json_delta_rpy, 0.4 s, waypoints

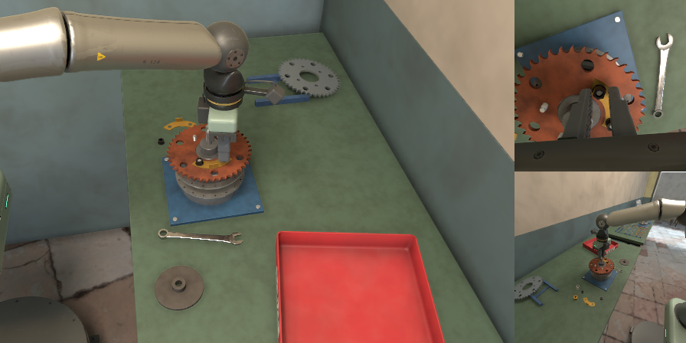R 600 -15 132, 0 0 -100, -23 -97 0, 17. Camera 487 -669 777, 18 66 -73, 97 -22 4

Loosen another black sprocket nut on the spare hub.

{"arm": {"position": {"x": 0.4, "y": 0.9, "z": 0.0}, "rotation": {"roll": 0.0, "pitch": 0.0, "yaw": -50.6}}}
